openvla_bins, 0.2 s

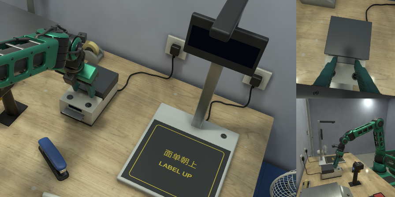R -213 -28 1245, 2 41 91, 91 37 -19, 50. Camera 1007, 12 -68 -72

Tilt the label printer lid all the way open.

128 126 127 128 128 128 90
